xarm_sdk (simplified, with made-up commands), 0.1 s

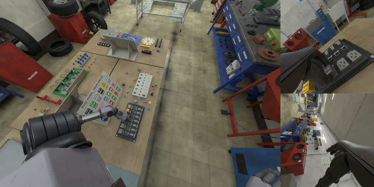R 509 -376 1269, 72 -62 -30, 67 53 52, 96, tips 15 -12 123, 26 105 124, 5 106 125, -16 106 122, -40 102 103. L 215 305 903, 3 -1 -100, -54 84 -3, 27, tips 15 -26 124, 22 -69 125, 5 -68 125, -12 -43 56, -28 -40 51. Base. Camera 201 51 1763, 31 38 -87, 78 -63 0
right.set_servo_cartesian([508.6, -375.8, 1269.4, 120.4, 53.3, 74.6])
right.set_gripper_position(850)
right.move_thumb(15.0, -12.1, 123.1)
right.move_index(25.9, 105.4, 124.4)
right.move_middle(5.0, 106.4, 125.3)
right.move_ring(-16.1, 106.2, 121.7)
right.move_little(-39.7, 102.0, 103.2)
left.set_servo_cartesian([215.0, 304.8, 903.2, -178.5, 1.4, -147.2])
left.set_gripper_position(239)
left.move_thumb(15.4, -26.2, 123.8)
left.move_index(22.4, -68.6, 125.2)
left.move_middle(5.0, -68.0, 125.3)
left.move_ring(-11.8, -43.2, 56.0)
left.move_little(-27.7, -39.8, 51.0)
base.move(0.0, 0.0, 0.0)

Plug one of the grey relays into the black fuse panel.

right.move_ring(-16.1, 106.2, 121.8)
left.set_servo_cartesian([214.5, 305.1, 923.7, -178.5, 1.4, -147.2])
left.set_gripper_position(311)
left.move_thumb(15.4, -21.3, 123.8)
left.move_index(22.4, -72.5, 125.2)
left.move_middle(5.0, -71.9, 125.3)
left.move_ring(-11.8, -42.2, 58.0)
left.move_little(-27.6, -39.4, 52.9)
